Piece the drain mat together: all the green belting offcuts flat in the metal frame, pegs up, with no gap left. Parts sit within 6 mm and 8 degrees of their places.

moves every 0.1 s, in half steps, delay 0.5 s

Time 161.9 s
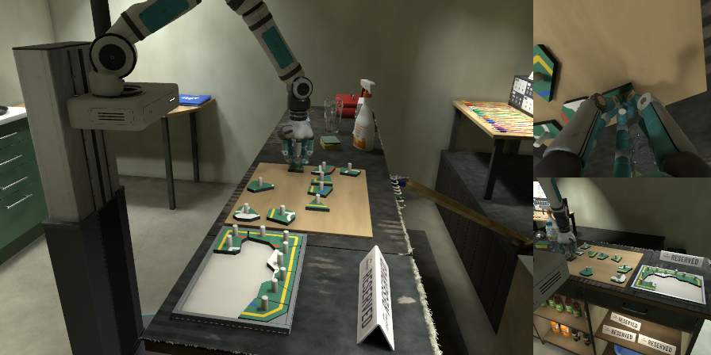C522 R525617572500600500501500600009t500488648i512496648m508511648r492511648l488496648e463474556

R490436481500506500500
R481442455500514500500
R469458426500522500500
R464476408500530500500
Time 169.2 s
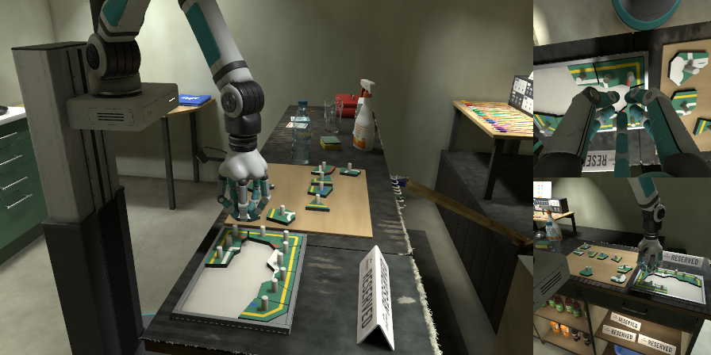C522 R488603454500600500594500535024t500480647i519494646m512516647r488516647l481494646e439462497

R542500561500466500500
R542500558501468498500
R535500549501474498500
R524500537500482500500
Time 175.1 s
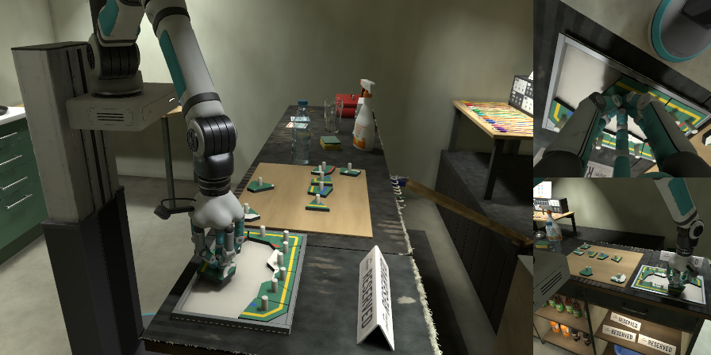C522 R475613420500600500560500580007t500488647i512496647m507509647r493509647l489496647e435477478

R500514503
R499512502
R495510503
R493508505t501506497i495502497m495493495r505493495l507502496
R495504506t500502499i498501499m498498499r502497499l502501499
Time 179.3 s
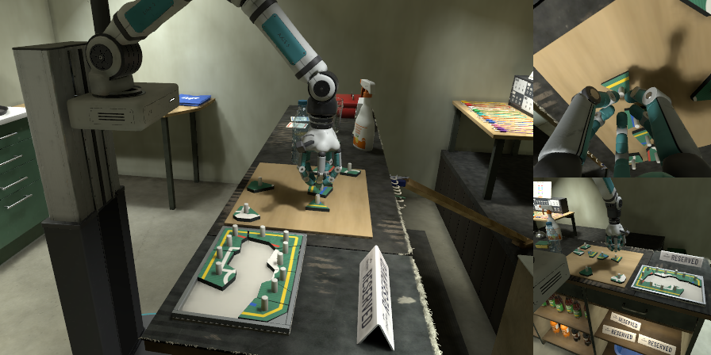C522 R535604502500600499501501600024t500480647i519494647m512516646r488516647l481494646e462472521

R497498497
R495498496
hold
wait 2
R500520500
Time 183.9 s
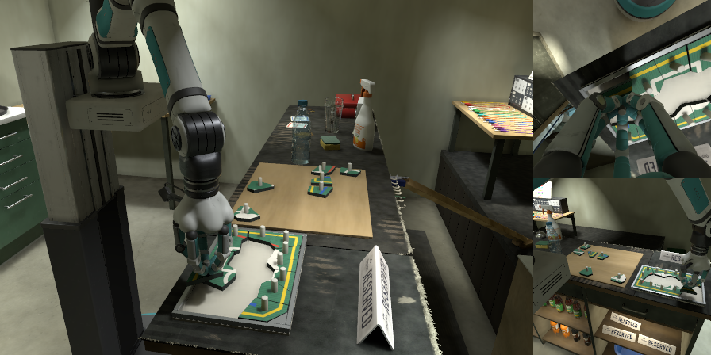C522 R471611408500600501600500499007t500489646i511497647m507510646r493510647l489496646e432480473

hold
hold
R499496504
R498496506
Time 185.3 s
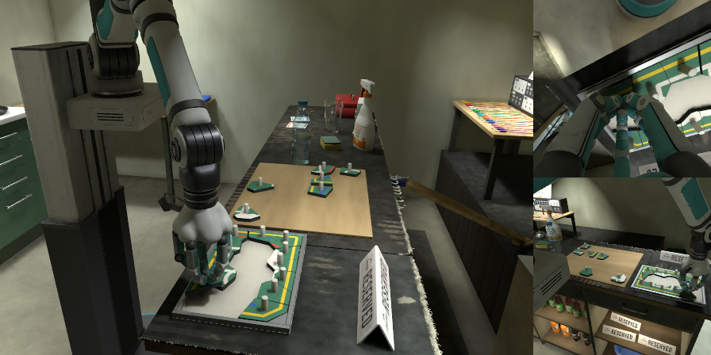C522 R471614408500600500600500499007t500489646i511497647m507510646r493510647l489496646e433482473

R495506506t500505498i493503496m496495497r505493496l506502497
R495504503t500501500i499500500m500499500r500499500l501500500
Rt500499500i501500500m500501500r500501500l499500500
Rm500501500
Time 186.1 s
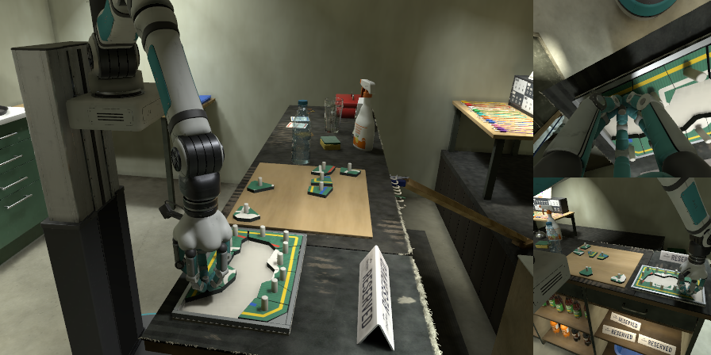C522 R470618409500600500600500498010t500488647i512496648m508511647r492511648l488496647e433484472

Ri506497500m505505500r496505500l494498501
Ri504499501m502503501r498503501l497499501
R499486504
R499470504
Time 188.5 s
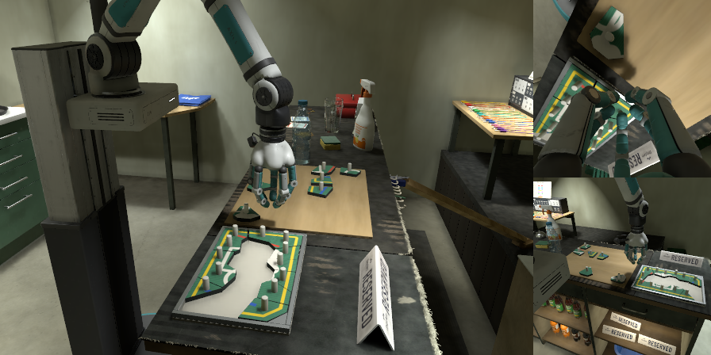C522 R504603471500600499590500457025t500480646i519494647m512517647r488517646l481494646e446463505

R549500593500518500500
R548500595500518500500
R550500594501518498500
R549500593501518498500
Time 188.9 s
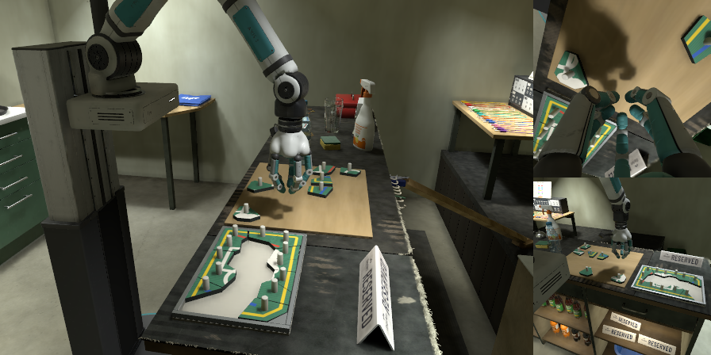C522 R516603494500600500582500443025t500480646i519494647m512517647r488517646l481494646e453464517

R549498593501520498500
R549498593501520498500
R546500588501518498500
R542500579501516498500
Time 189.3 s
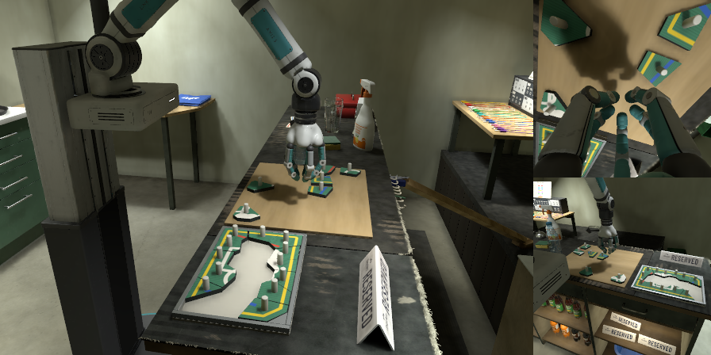C522 R528604515500600500574500432025t500480646i519494647m512517647r488517646l481494646e458467527

R531498559500512500500
R517498536500508500500
R507498514
R500498503
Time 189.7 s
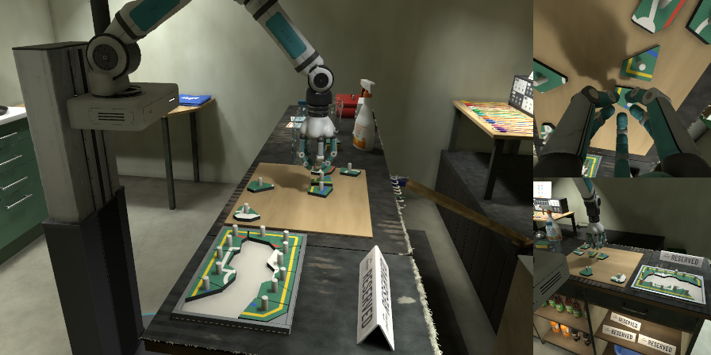C522 R538604536500600500563500422025t500480646i519494647m512517647r488517646l481494646e463472537

hold
hold
hold
hold
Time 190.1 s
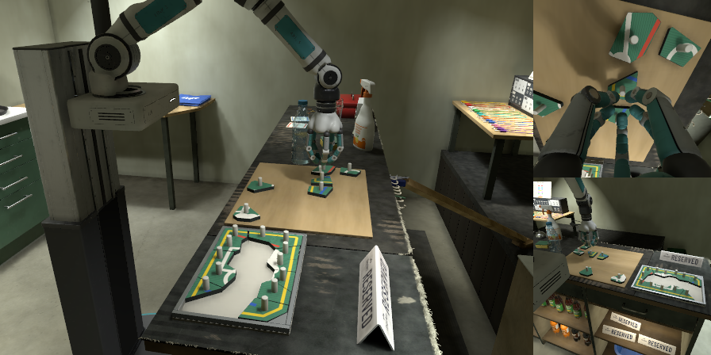C522 R543604545500600499558500418025t500480646i519494647m512517647r488517646l481494646e466475542

R497498495
R497498492
hold
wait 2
R497520500
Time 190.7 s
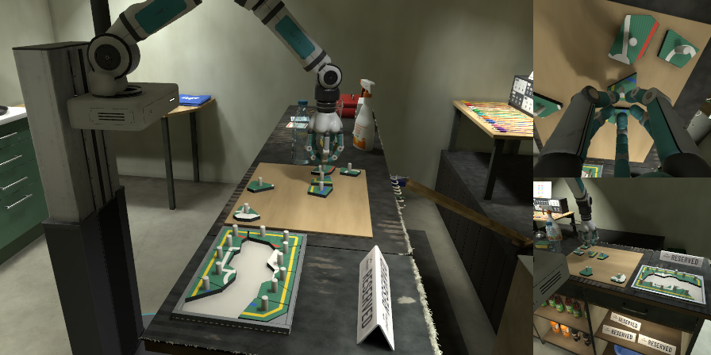C522 R544604545500600500558500418025t500480646i519494647m512517647r488517646l481494646e466475542

R497542500t500501500i497501499m499498500r501499500l501500500
R496552499t500504500i494502499m497496500r503497500l504501500
R497546497m497496500
R498532499501500498500t500505500i495501500m497496500r503496500l505502500
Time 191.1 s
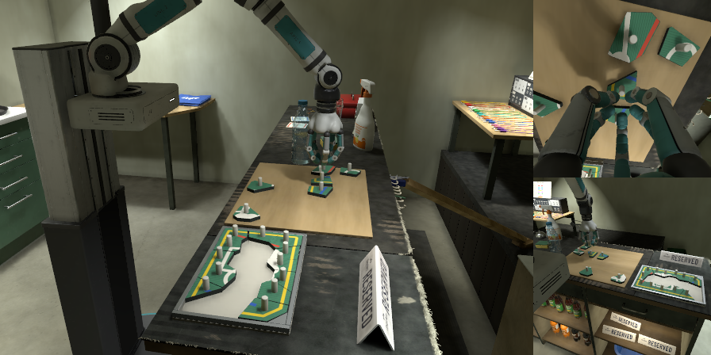C522 R543604544500600500558500418025t500480646i519494647m512517647r488517646l481494646e466475541

R498518499t500505500i496501500m497495500r502496500l505502500
R496506499i496501500m497495500r502496500l505502500
Rt500505500i495501500m497495500r503496500l505502500
Rt500505500i499500500m499499499r503496500l501500499
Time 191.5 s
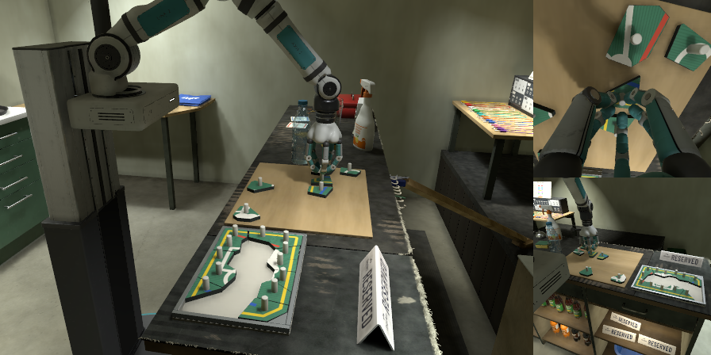C522 R543614545500600500558500418019t500483646i515495646m510514647r490515646l483494647e470481542

Rt500501499i498501499m498497498r501498499l503501498
R497498497t500504497i493502496m495493495r504495496l508502496
R498486499t500507495i488504493m492488492r507491493l512504493
R497468497t500509495i487504492m491487491r508490492l514504492
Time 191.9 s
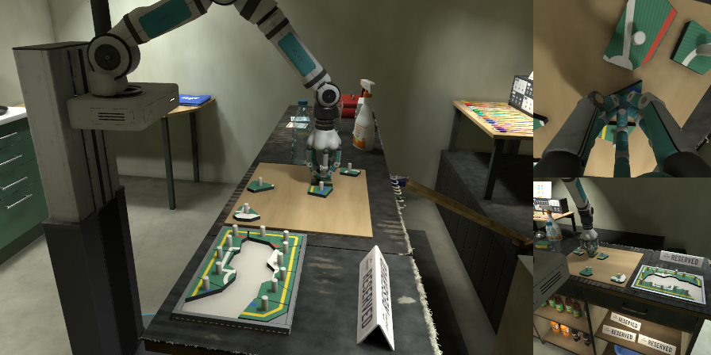C522 R543617545500600500558500418010t500487647i512496647m507510648r492511647l487496648e470482541

R495448490m491488492r507490493
R487436478
R473444452m492489492
R461460426
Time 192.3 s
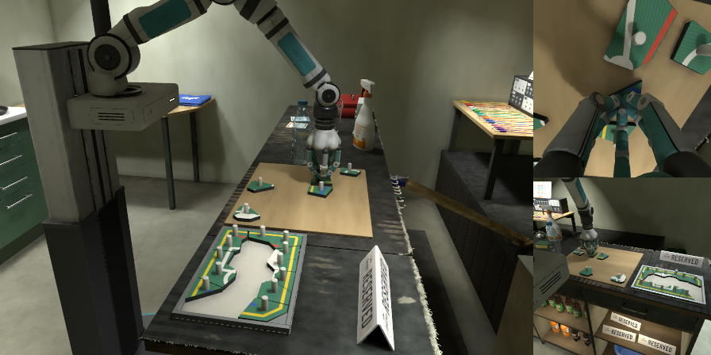C522 R543616545500600500558500418008t500488647i511496647m507510647r493510647l488496647e470482541

R453478408500502500500
R449490403
R448496402
R448498402
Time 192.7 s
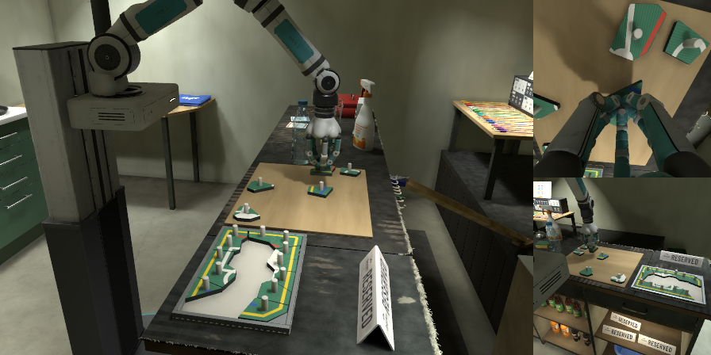C522 R541605540501600500558500419007t500488646i511496647m507509647r493510646l489496647e464473539

R446498400
R448498399499502502500
R448498402l512505492
R448500402
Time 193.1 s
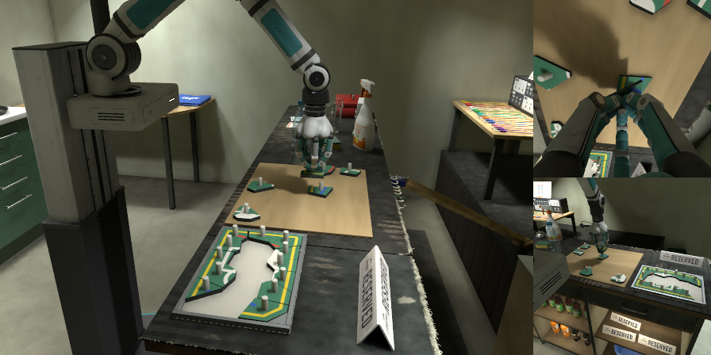C522 R531602519501600500557500418007t500488646i511496646m507509647r493510646l489496647e459467529

R448500402500500500500
R448498402
R448498402
R447498403
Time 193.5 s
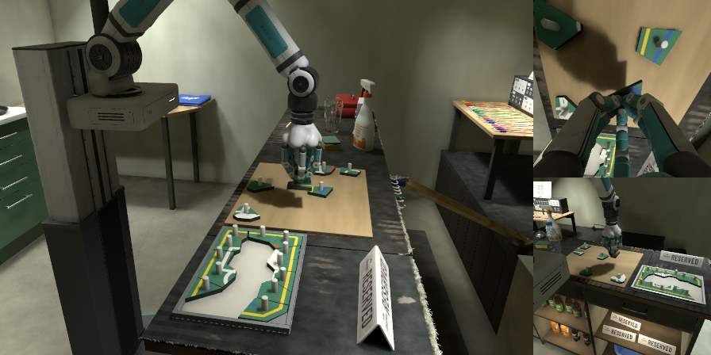C522 R520602498500600500557500418007t500488646i511496646m507509647r493510646l489496647e454464519

R447498403499502502500
R448498402
R448500402
R447500403
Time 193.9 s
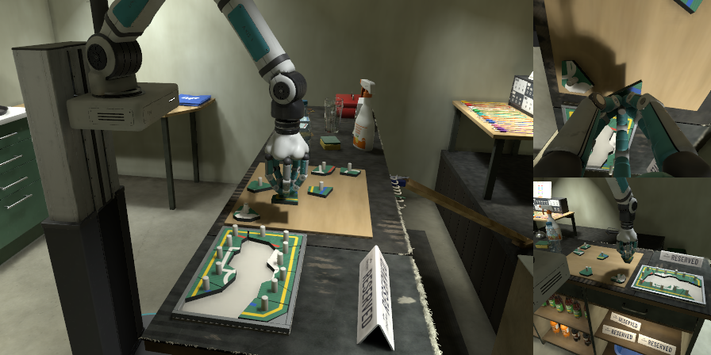C522 R509602476500600501557500418007t500488646i511496646m507509647r493510646l489496646e448464509

R448498404
R448498404498502499500
R448498404
R447498403l512504493
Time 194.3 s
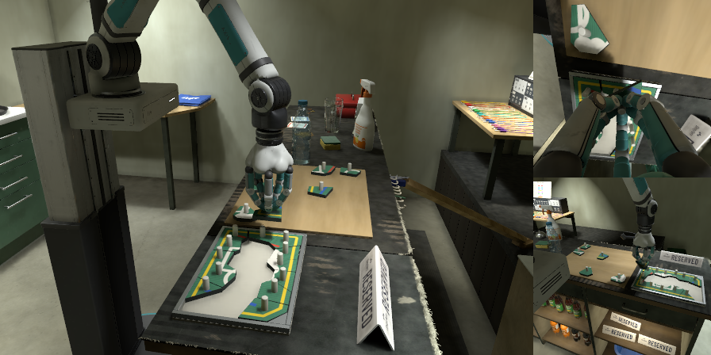C522 R498602455500600501556501417007t500488646i511497646m507509647r493510646l489496646e444465498

R448498404
R448498404
R448502404
R450510408
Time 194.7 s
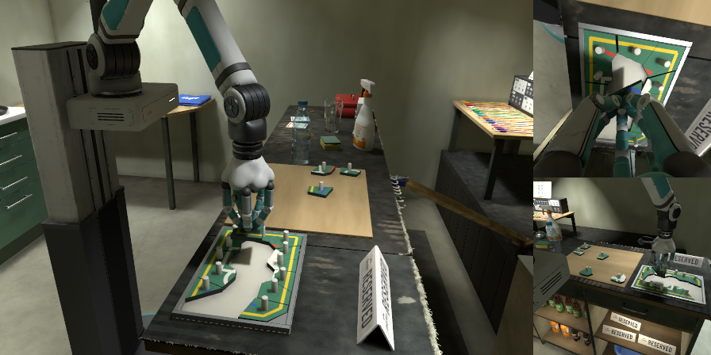C522 R487602434501600501555500417007t500488646i511497646m507509647r493510646l489496646e438469488

R458528426
R471544448
R484544476
R494532495
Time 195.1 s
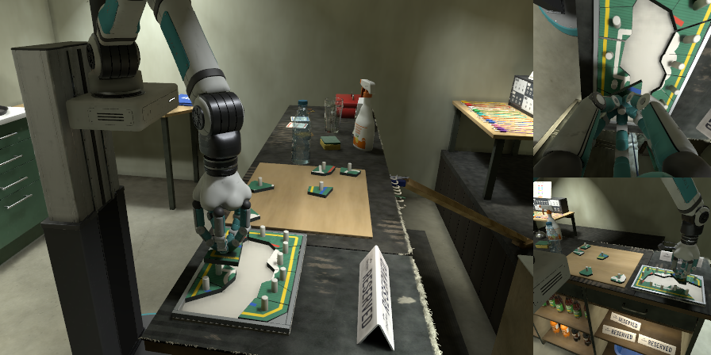C522 R476603412500600501555500417007t500488646i511496646m507509647r493510646l489496646e433475478

R499514502
hold
R497498503
hold
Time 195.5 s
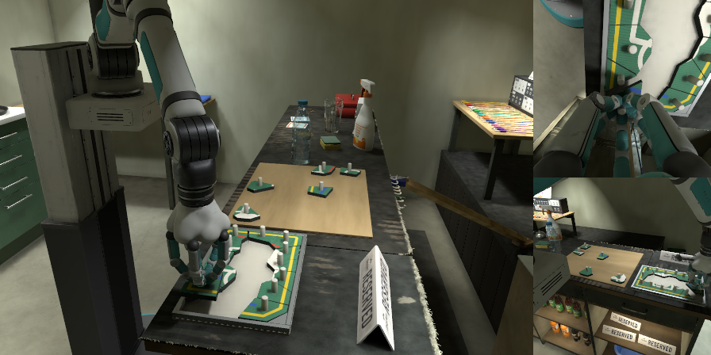C522 R470610400500600501555501417007t500488646i511497646m507509647r493510646l489496646e431483471

hold
hold
R499496504
R500496506
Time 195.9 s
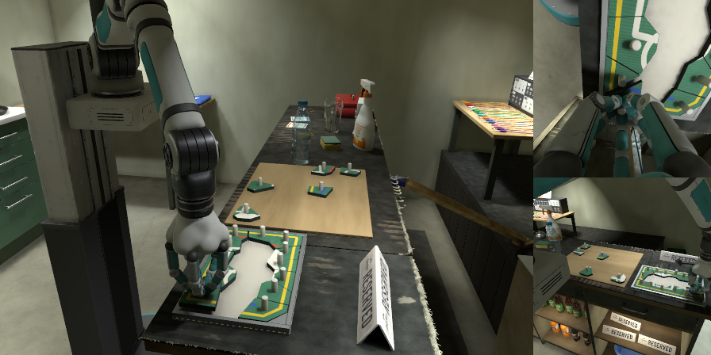C522 R470613399500600500555500417007t500488646i511497646m507509647r493510646l489496646e432486469

R500498506
R499498504
hold
Rt500509495i487503492m493489493l511504494
R499498502
R500504500
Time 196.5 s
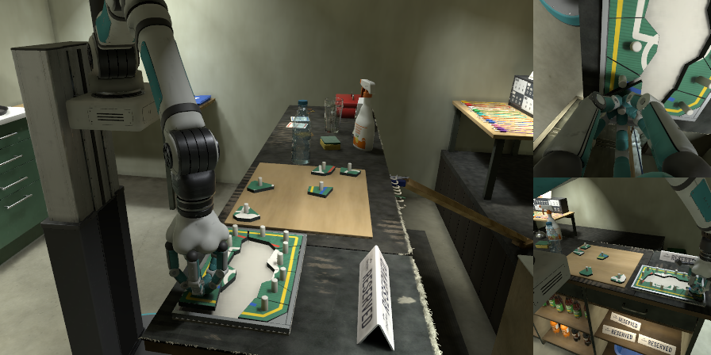C522 R470613400500600500555500417007t500488646i511497646m507509647r493510646l489496646e432486469

R500510500
R499514502
R497512503
R493508502
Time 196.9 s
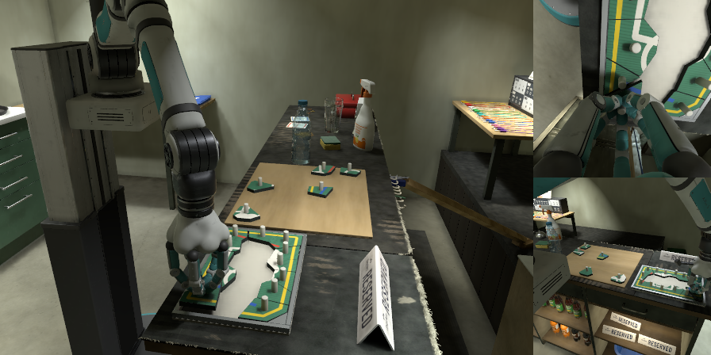C522 R470613400500600500555500417007t500488646i510496646m507509647r493510646l488496647e432486469

R492506501t500505497i492502496m495494496r504494496l507503496
R493504502t500501499i499500499m499499499r501499499l501500499
R497502503t500499500i501500500m500501500r500501500l499500500
Rr500501500
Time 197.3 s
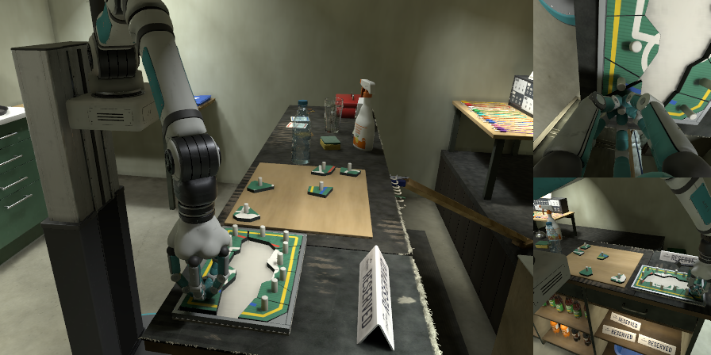C522 R470616400500600500555500417007t500488646i510496646m507509647r493510646l488496647e432488468

Rt500499500i501500500m501500500r499500500l499500500
Rt500499500m501500500r499501500
Rt500496499i504498499m503503499r497503499l496498499
Rt500493500i507497500m505507499r496506500l494498500
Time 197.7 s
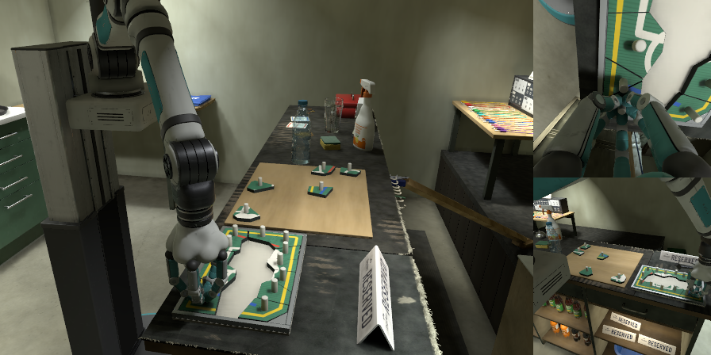C522 R470617400500600500555500417010t500487646i512496647m507510647r492511647l487496647e432489468

Rt500495500i506498500m504506499r497505500
Rm502504500r498503501
R499492502t500499500m500501500
R499480502
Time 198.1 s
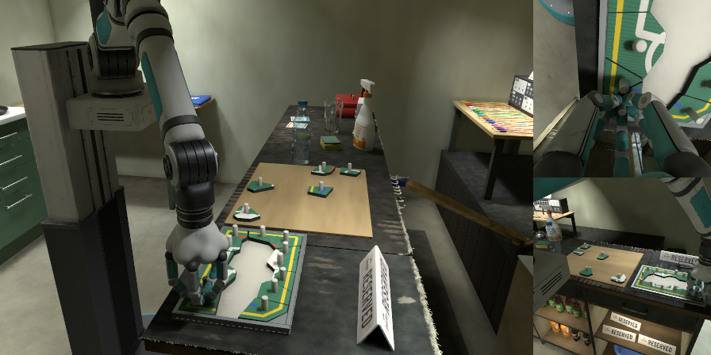C522 R469618400500600500555500417013t500486646i513496647m509511647r491512646l486496647e432489468

R500462506
R504444514
R512436529
R528446553
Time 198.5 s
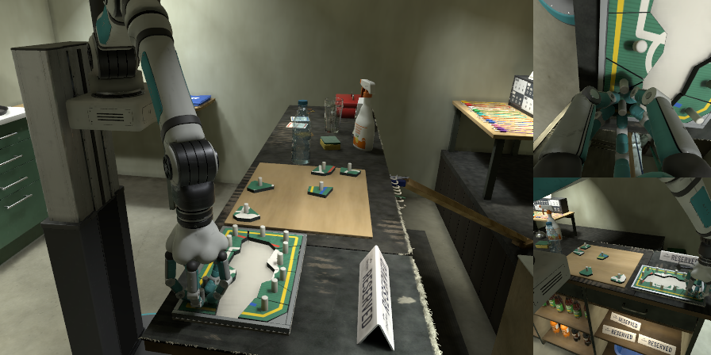C522 R469618400500600500555500417024t500481646i519494647m512517646r488516647l481494647e432489468

R542464576
R550482589
R553492594
R552498596
